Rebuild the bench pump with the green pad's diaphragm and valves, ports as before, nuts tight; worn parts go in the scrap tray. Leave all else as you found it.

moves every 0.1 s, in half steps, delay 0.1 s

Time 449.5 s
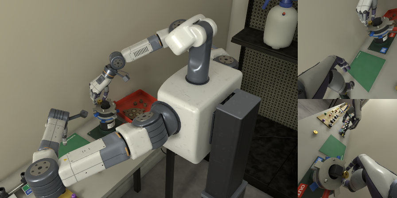C537 R439761591490599514423501436017t515525624i514571627m507543574r490541566l478539559e537687619 L408759523500600500543500410038t515480624i524427625m506427625r490460566l478461559e425701419

R501500502498470501500
R501500502500468500500
R500500500500466500500
R500502500500466500500
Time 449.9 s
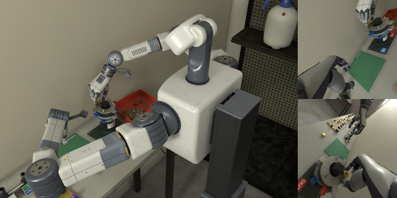C537 R440761591487599511438500422017t515525624i514571627m507543574r490541566l478539559e537693619 L408759523500600500543500410038t515480624i524427625m506427625r490460566l478461559e425701419

R500502500500468500500e484514490
R500500500500472500500
R500500500500476500500
R500500500500482500500
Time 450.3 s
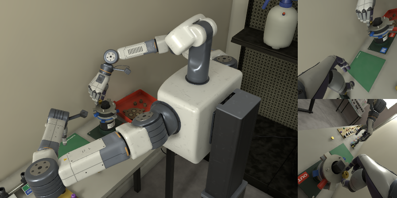C537 R440761591484598507458500409017t515525624i514571627m507543574r490541566l478539559e533697617 L408759523500600500543500410038t515480624i524427625m506427625r490460566l478461559e425701419

R498500501500488500500
hold
hold
R502500499
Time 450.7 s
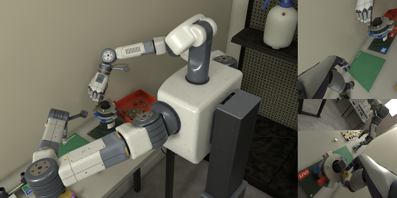C537 R439761591484598505467500406017t515525624i514571627m507543574r490541566l478539559e531698616 L408759523500600500543500410038t515480624i524427625m506427625r490460566l478461559e425701419

hold
Rt500504500i500491500
hold
Rt500504500i500490499
